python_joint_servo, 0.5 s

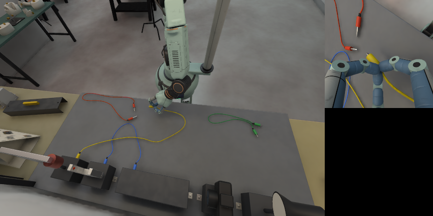R joints -16 2 145 122 -49 152, 251 -80 55, 5 -61 -79, -3 79 -61, 1, tips 0 -6 130, 9 3 133, -9 3 133. Torso joints 205. Base. Camera 683 114 753, -51 -18 -84, -18 98 -9
arm.servo_j([-0.273, 0.038, 2.531, 2.130, -0.856, 2.656])
arm.gripper.move(0.001)
arm.move_thumb(0.000, -0.006, 0.130)
arm.move_index(0.009, 0.003, 0.133)
arm.move_middle(-0.009, 0.003, 0.133)
torso.move(0.205)
base.move(0.000, 0.000, 0.000)

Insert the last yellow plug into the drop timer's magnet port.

arm.servo_j([-0.167, -0.066, 2.460, 2.160, -0.655, 2.357])
arm.gripper.move(0.009)
arm.move_thumb(0.000, 0.006, 0.121)
arm.move_index(-0.012, -0.007, 0.113)
arm.move_middle(0.014, -0.008, 0.112)
